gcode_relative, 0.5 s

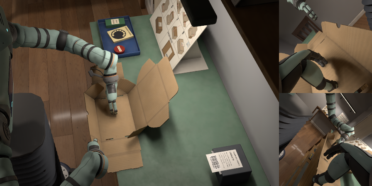R 369 -225 881, 2 20 -98, 9 98 20, 58, tips 12 4 104, 18 74 105, 3 74 105. L 469 48 814, 0 0 -100, -3 100 0, 51, tips 12 -6 104, 17 -70 105, 3 -71 105. Base. Camera 399 -1007 2095, 12 65 -75, 98 -19 -1

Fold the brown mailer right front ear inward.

T1 G91 G1 X-3.3 Y20.9 Z-35.0 A0.0 B0.0 C0.8 S57.8
T2 G91 G1 X-0.4 Y0.1 Z0.2 A0.0 B0.0 C0.0 S52.4
